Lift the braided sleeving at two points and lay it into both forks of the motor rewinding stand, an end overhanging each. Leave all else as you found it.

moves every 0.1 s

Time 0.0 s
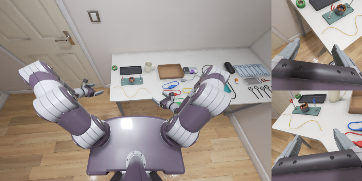C561 R544683337456552573587505549094e586589314 L420681356541568561579508439094e407575308

R500499499500500500460 L500499499500500500460
R498500503499500498460 L502499501500500500460
R494501509497499494460 L506500503500500500463
R490503515494498486500 L510502506
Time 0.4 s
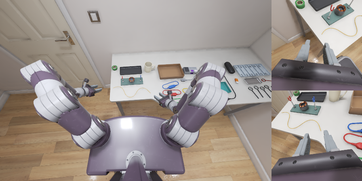C561 R542684340459558571587500550040e581587318 L421681358541568561579507439040e408575309

R487504519490498476500 L514503509499500501500
R485504520487499471500 L517503511498501501500
R486503519487501469500 L518502511497501501500
R487502519487502470500 L519502511497500501500
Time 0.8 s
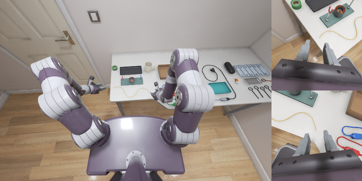C561 R537687349489581557580473554040e548572323 L429683363540571558578506438040e415576314

R488502519487503473500 L519502511497500501500
R487503520486503479500 L519503511497501501500
R486505521485503486500 L519503511497501501500
R486506521485503495500 L519504511497501501500
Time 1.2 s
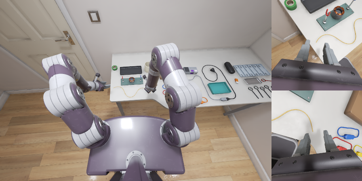C561 R531689359515591538573464558040e528567324 L438685369540574554578504437040e422576319

R486507522485502504500 L519504512497501501500
R488506521489500512500 L519505512497501502500
R491505518495499517500 L518505511497501502500
R496502513498500515500 L516505508497500501500
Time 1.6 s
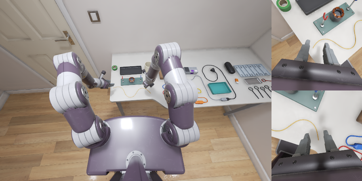C561 R526692366500597525577484562040e531570328 L445687373539577550577503436040e429577323

R499501506501500512500 L514506506498500501500
R499501504503500511500 L512506506498501501500
R499502503505500511500 L511508507497501501500
R499503505508501513500 L512511508497501501500
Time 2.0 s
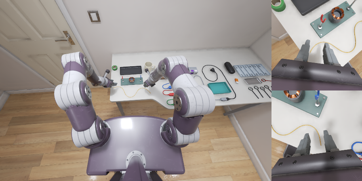C561 R524693370481593530579497561040e539578319 L451692378538580545576501435040e434580327

R499506505511502514500 L511514506497500501500
R498508504513502513500 L508515505
R499509504511502510500e508524487 L505513502
R500510502507501505500e503512503 L502509500
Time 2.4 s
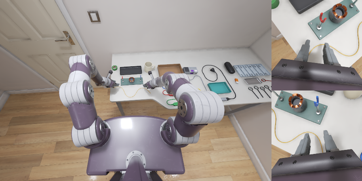C561 R523697373467583545581501559040e544591308 L454698380538582544576500435040e436586331

R501509501e501509503 L500505500e500504502
R501505499
hold
hold
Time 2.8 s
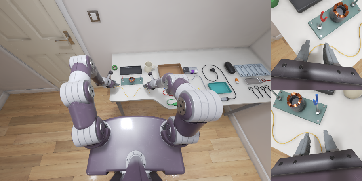C561 R523699373467582546581500559040e544593308 L454699380538581544576500435040e436587331

hold
hold
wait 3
R501508498 L501505500
R501517497e500514506 L502513502e500506503
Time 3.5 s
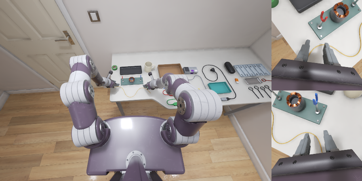C561 R523700373467582546581500559040e544594308 L454700380538581544576500435040e437588331

R501523497 L502518503
R501523498 L501520502
R501519498e500514510 L501517500
R501515498 L501513499
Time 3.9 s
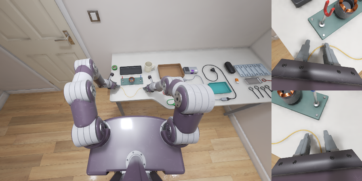C561 R524710372467583545581500559040e544601311 L454708381538582544576499435040e437596333

R501509499 L500508499
R501504499 L500504498
R499502500 L500498499
hold
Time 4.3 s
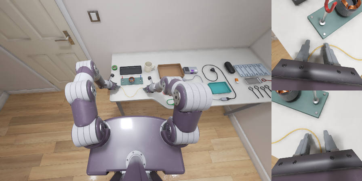C561 R524712372467583546581500559040e544603313 L454710381538581544576500435040e436598334

R500499500
hold
hold
R500500499 L501499499
R500501499 L501501499
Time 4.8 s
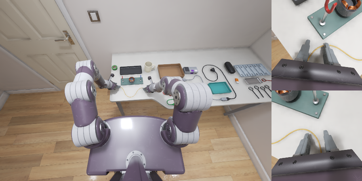C561 R524712372467582546581500559040e544603312 L455710381538581544576500435040e437597334

hold
hold
R500501499500500500460 L500500500500500500460
hold
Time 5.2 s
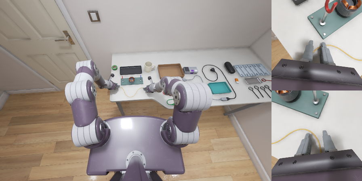C561 R524712372467582546581500559021e544603313 L454710382538581544576500435008e437598334

hold
R500500500500500500506
hold
hold
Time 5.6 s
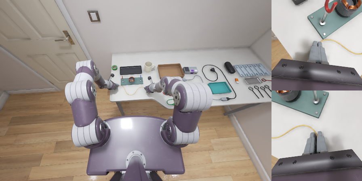C561 R524712372467582546581500559009e544603312 L454710381538581544576500435002e437598334

hold
hold
R500499500
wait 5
R500498499
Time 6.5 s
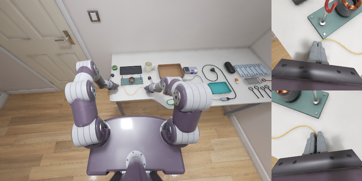C561 R524712372467582546581500559009e544603312 L455710381538581544576500435002e437598334

hold
hold
hold
Re500500503
hold
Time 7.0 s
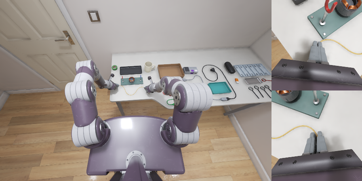C561 R524712372467582546581500559009e544603313 L455710381538581544576500435002e437598334

R500500499
hold
hold
hold
R501499499500500500491
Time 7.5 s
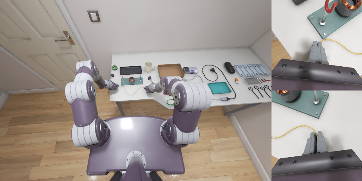C561 R524712372467582546581500559009e544603313 L455710381538581544576500435002e437598334

hold
hold
hold
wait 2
R500494499 L500495500
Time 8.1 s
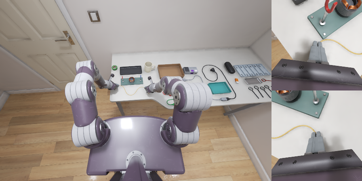C561 R524712372467582546581500559002e544603313 L455710381538581544576500435002e437598334

R500488499 L500488500
R502478499500499500500 L498477499
R505469499500498501500 L495469498
R508464500501496501500 L491464497
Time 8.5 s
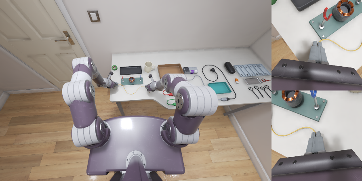C561 R525703372466582546580500560002e545594311 L453701381538581544576500435002e436590332

R511463505501494501500 L487463498
R514466513500494501500 L484466501500501499500
R515470521500493501500 L482470506501501499500
R513476528501493501500 L482476510
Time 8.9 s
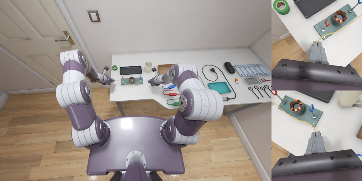C561 R530688378460581543574500567002e550582315 L446686382538581545576500435002e432577329

R511482532501494501500e511492527 L484482513e495494498
R508488532501494501500 L488488515500500499500
R505493530502494501500 L491493516501500499500
R502496522502496500500 L495497513
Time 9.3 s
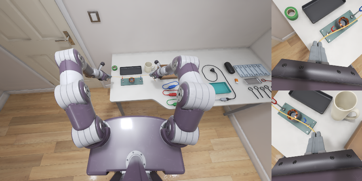C561 R534684392455580540567501574002e554583325 L441682389539580545575500434002e429577328

R500497513501498500500 L499498509
R499498506 L500498505
hold
hold
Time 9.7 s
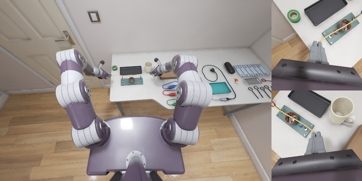C561 R533683396454579540566500575002e555584327 L440682392539580545576500434002e429578329

hold
hold
hold
hold
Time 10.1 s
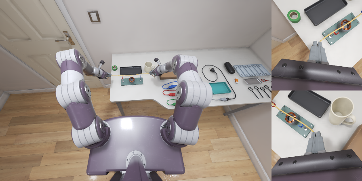C561 R533683396454579540566500575002e555584327 L440682392539580545576500435002e429578329

hold
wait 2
R501502498 L500502499
R501506497 L500506498
R500511496 L500511498
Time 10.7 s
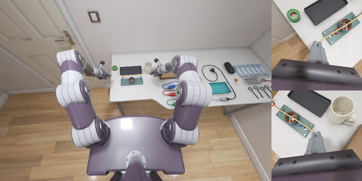C561 R534685395454579540566500575002e555585328 L440683391539580545576500434002e429579329

R500515496 L501515498
R500516498 L501517498
R500517498 L500517499
R500516499 L501516499
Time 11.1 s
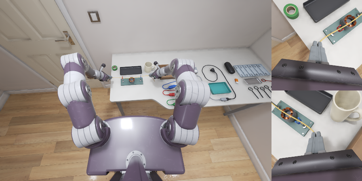C561 R533692394454579540566500575002e555591329 L440691391539580545575500434002e428585331

R499515499 L502515499
R498511499 L502511499
R499506498 L501506499
R500502499 L501502498
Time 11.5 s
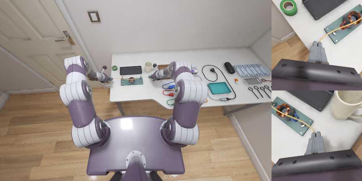C561 R533698394454579540566500575002e555596329 L441696391539580545575500434002e428590332

hold
hold
hold
R500499499500500500530 L500499500500500500530
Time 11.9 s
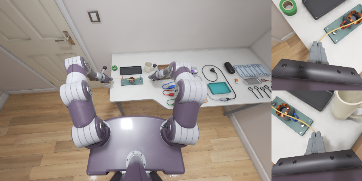C561 R533698394454579540566500575004e555596330 L441696391539580545576500434002e428590332

hold
L500499499
hold
R501495498 L500494498
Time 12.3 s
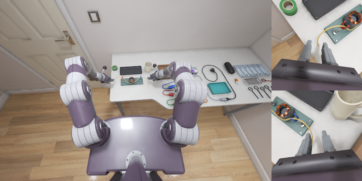C561 R533698394454579540566500575032e555596329 L441696391539580545576500434032e428590332

R501487498 L500486498
R504475496 L497476495
R509464491 L493465491
R512459488 L491459487
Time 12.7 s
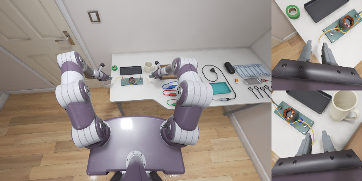C561 R536685392454579540566500575032e556587326 L439684389539580546576500435032e428581329

R513461487 L490461486
R511470489 L491469488
R507480493 L495480492
R503489496 L498489496
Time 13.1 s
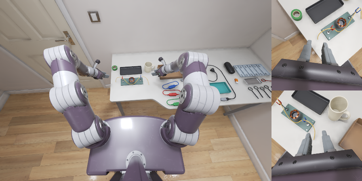C561 R539674389454579540566500575032e558575322 L435672385539580546576500435032e426569323

L499495499
L500498499
hold
hold
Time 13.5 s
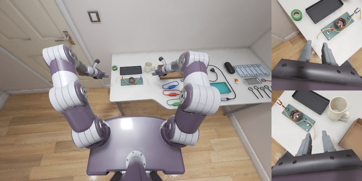C561 R540674388454579540566500575032e558574321 L435672385539580545576500435032e426568322

hold
hold
hold
hold
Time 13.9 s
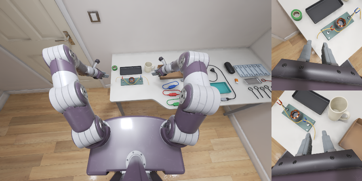C561 R540674388454579540566500575032e558574321 L435672385539580545576500435032e426568322

hold
hold
hold
hold
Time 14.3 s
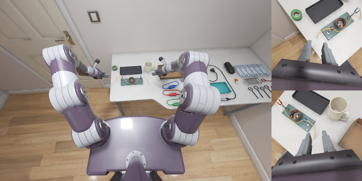C561 R540674388454579540566500575032e558574321 L435672385539580545576500435032e426568323

hold
hold
hold
hold
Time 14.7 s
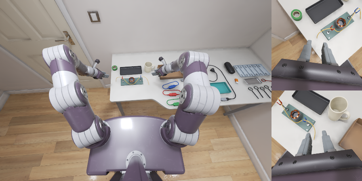C561 R540674388454579540566500575032e558574321 L435672385539580545576500435032e426568322

hold
hold
hold
hold
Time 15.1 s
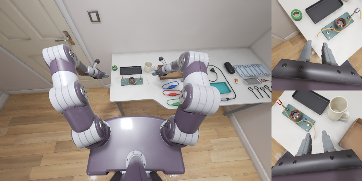C561 R540674388454579540566500575032e558574321 L435672385539580545576500435032e426568322

done
